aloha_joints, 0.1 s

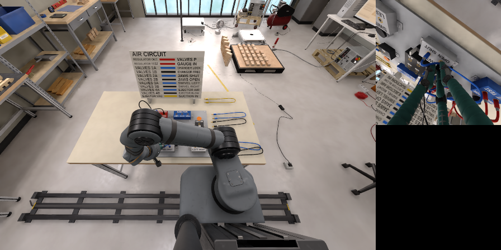R joints -12 -82 55 106 -59 49 49, 340 341 71, 50 -18 -85, -81 24 -53, 15. Torso joints 853. Base. Head 0 57. Camera 9 169 841, 54 0 -84, 0 -100 0
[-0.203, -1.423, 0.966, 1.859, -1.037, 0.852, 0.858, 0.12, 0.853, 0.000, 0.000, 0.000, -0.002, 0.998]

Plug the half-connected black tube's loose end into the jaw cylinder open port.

[-0.199, -1.427, 0.973, 1.858, -1.040, 0.846, 0.866, 0.00, 0.853, 0.000, 0.000, 0.000, -0.002, 0.998]
